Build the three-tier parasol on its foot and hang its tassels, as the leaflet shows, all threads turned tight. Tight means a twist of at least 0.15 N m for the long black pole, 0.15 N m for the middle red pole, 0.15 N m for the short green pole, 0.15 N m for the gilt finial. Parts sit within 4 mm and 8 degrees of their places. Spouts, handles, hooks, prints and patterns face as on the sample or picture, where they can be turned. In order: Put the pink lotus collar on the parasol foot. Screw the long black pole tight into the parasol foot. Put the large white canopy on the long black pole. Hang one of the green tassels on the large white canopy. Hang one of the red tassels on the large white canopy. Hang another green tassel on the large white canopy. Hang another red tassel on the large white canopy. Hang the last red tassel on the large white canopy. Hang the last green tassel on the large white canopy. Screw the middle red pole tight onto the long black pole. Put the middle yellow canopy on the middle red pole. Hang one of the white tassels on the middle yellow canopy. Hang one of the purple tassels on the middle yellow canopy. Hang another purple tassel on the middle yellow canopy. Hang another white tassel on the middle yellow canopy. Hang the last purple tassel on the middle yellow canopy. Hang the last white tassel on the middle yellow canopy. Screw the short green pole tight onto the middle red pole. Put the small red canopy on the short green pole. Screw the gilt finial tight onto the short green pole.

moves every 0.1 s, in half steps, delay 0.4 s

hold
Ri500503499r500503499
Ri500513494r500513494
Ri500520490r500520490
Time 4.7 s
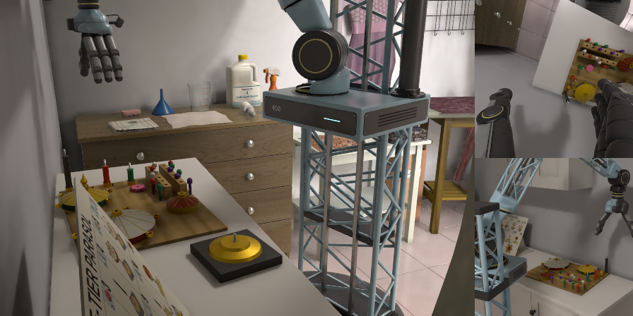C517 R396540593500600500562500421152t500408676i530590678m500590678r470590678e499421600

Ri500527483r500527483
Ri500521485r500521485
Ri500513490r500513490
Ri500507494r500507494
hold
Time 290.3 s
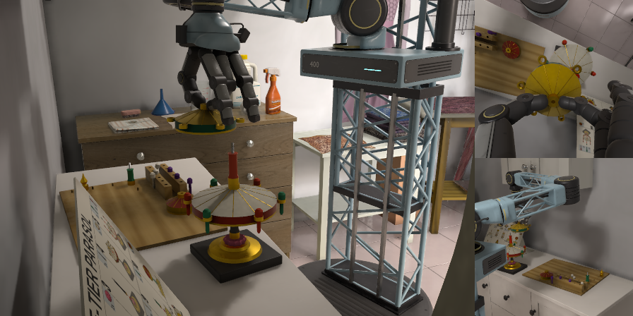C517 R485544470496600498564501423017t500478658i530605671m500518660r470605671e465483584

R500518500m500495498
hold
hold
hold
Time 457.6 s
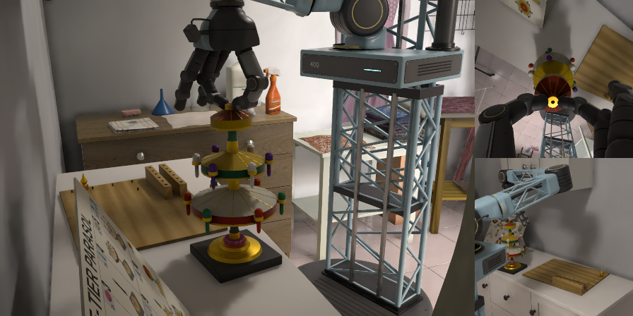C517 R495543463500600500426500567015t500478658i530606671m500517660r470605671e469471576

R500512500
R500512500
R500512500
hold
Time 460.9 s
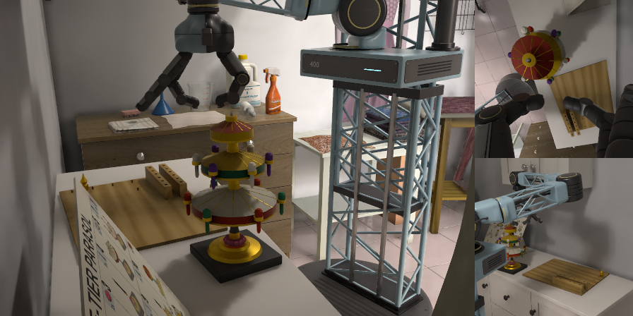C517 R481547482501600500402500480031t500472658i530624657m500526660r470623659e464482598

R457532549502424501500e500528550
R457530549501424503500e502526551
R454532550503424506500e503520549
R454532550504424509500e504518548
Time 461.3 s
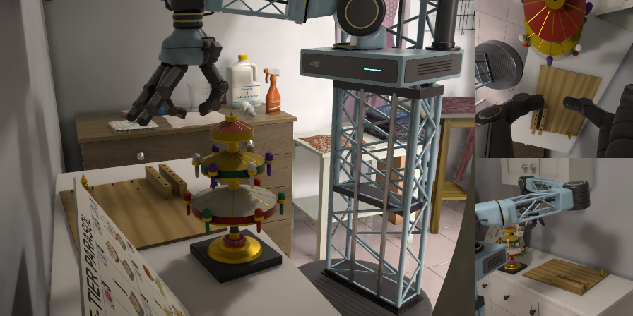C517 R473553491500600500422500437031t500472658i530624657m500526660r470623659e463487607

R453532549503424511500e506510551
R453532549500426512500e509514559
R452532551499430511500e511514563
R446534553499442511500e513518564
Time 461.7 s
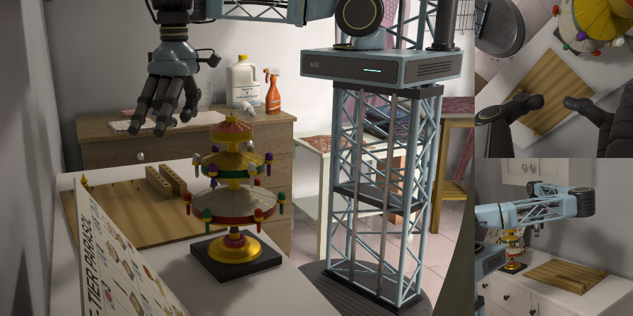C517 R465559502499600500466500406031t500472658i530624657m500526660r470623659e463493617

R438540560498458512500e516524570
R428544565496474511500e520526577
R421548571497486510500e522526573
R415548568e517526557
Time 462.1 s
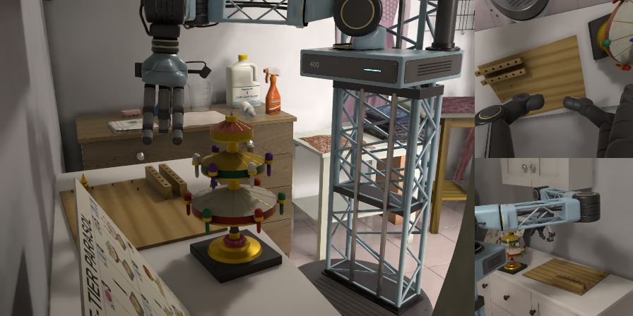C517 R455566512492600498517500402031t500472658i530624657m500526660r470623659e465496628

R413550564501498498500e514530537
R409542562507500488500e506524515
R409548562510502478500e497524489
R408550559511502476500e491522475
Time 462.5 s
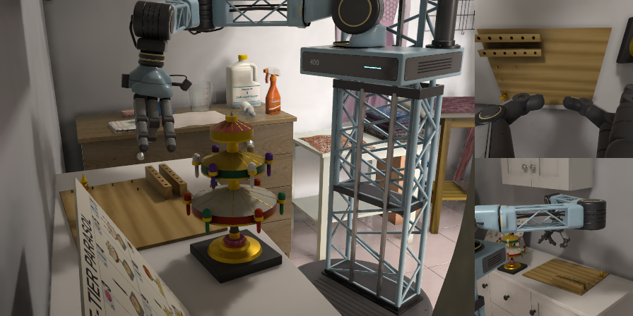C517 R440574524486599494539500408031t500472658i530624657m500526660r470623659e469501642

R407544558e496518486
R407546561e498522492
R408546559e501522498
R410546556501500503500e499522493
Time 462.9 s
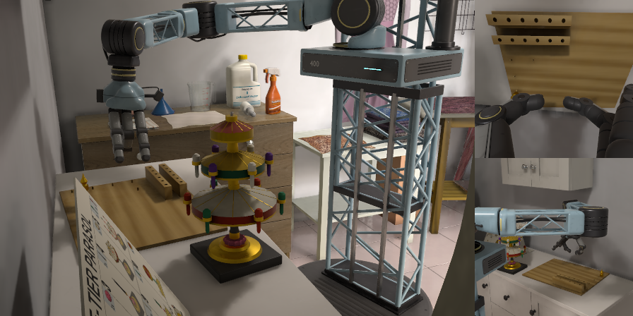C517 R423585538494600497539500408031t500472658i530624657m500526660r470623659e470507646

R414544553e498526487
R429540543e500520488
R456540526500500504500e501522494
R481530510499500506500
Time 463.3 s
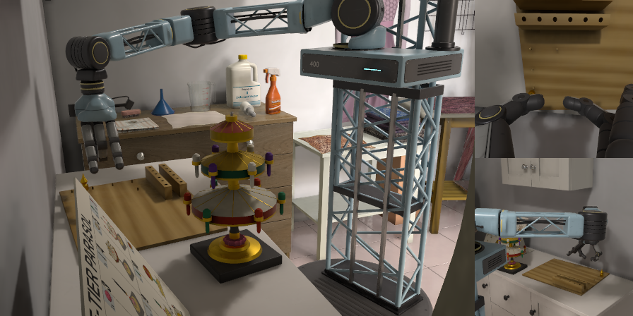C517 R404594550501600500539499408031t500472658i530624657m500526660r470623659e469511644

R496514503
R500504500
hold
hold
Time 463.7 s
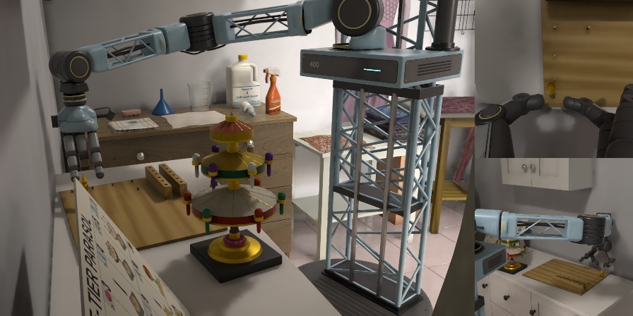C517 R389604559500600499539499408031t500472658i530624657m500526660r470623659e469517641

hold
hold
hold
hold
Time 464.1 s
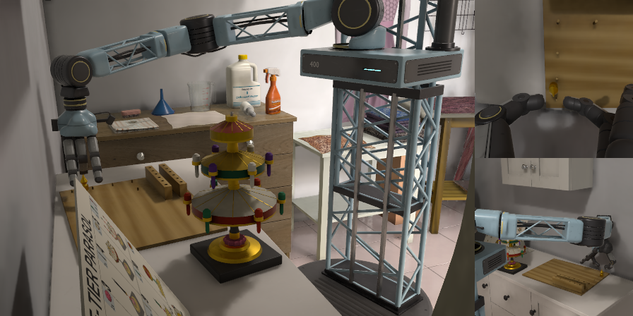C517 R389605559499600499539500408031t500472658i530624657m500526660r470623659e469517642

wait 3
R503514499
R503532499
R503546499e501526494
R500546500e500528491
R500540500e501522494
R500534500e499516493
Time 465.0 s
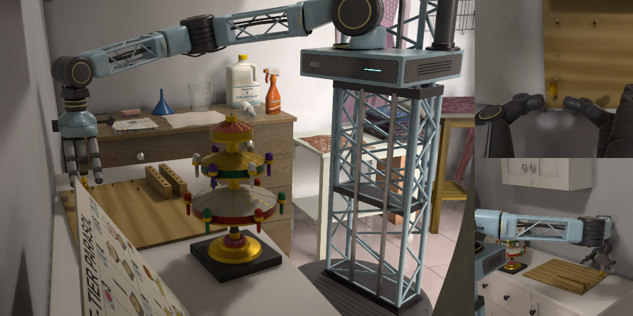C517 R389606559499600499539500408031t500472658i530624657m500526660r470623659e469518642

R500520500e500514496
hold
hold
R502500501t500502500m500499500r500502498
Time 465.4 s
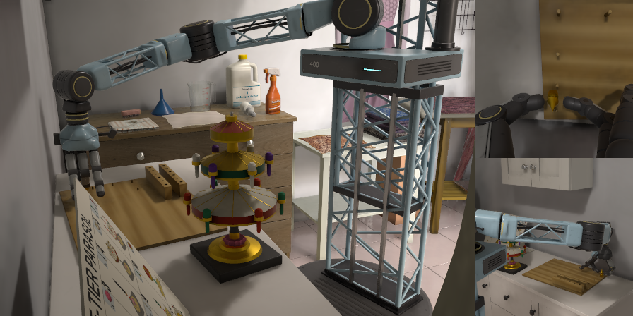C517 R389615559499600499539500408031t500472658i530624657m500526660r470623659e469522640

Rt500505500m500495500
hold
Rt500504500m500495500
Rt500503500m500495500
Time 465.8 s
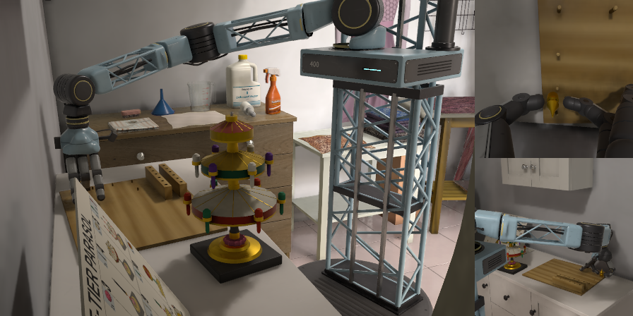C517 R389617559499600499539500408031t500472658i530624657m500526660r470623659e470524640

Rt500503500m500496500
Rt500503500m500495501
Rt500499499m500499500
Rt500501498i500499501m500497498r500501499
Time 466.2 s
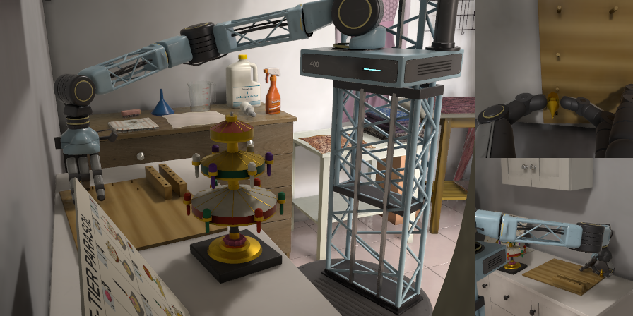C517 R389617559499600499539500408021t500476658i530624657m500520660r470622660e470524640

Rt500502498i500494505m500496497r500497503
Rt500504499i500491507m500495498r500494505
Ri500492507r500493505
Ri500492506r500494505
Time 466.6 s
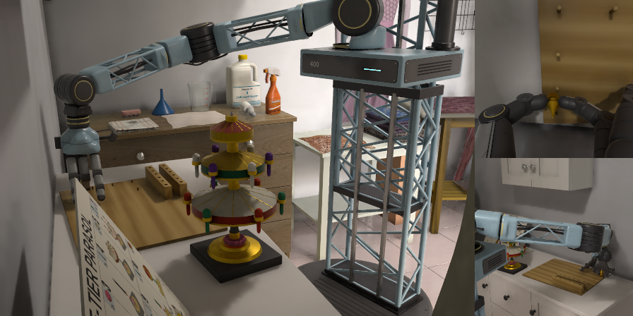C517 R389617559499600499539500408017t500477658i530624657m500518660r470622660e470524640

Ri500492506r500495504
Rm500495498r500494504
Rt500503499r500497502
R500488500
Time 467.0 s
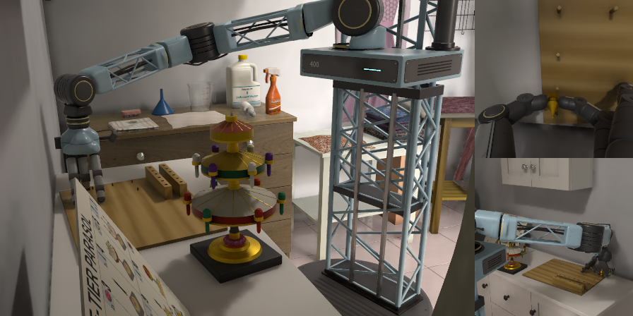C517 R389617559499600499539500408015t500478658i530616665m500517660r470615665e470524640

R499466502503500499500
R509442491e495470502
R529424472503496499500e495460504
R550424454501494498500e495462502
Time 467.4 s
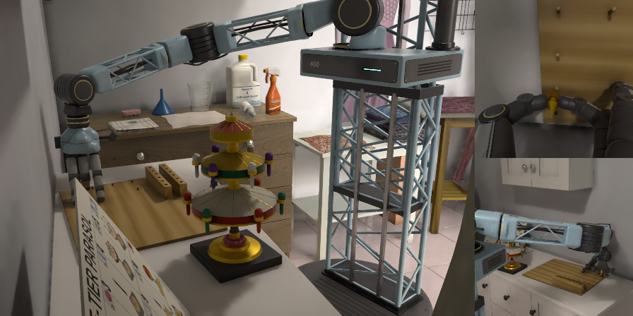C517 R389617559499600498539499408015t500478658i530611668m500517660r470609670e470524640

R562428440501492498500e495462497
R572438435501492498500e496468495
R573440433501492498500e494464490
R575440434498492499500e493468487
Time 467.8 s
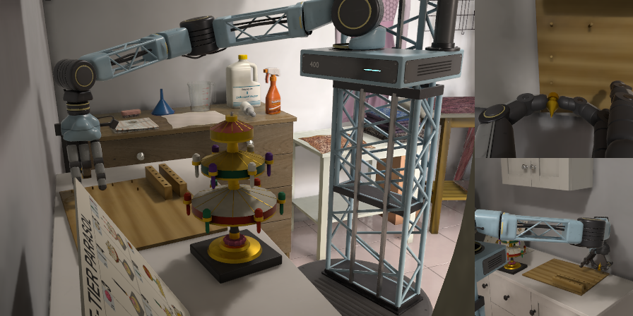C517 R393605556499600500541500409015t500478658i530609670m500517660r470607671e469519641

R573438433496490503500e497470494
R571444436490492515500e502472513
R566448445481492531500
R565450451476494539500
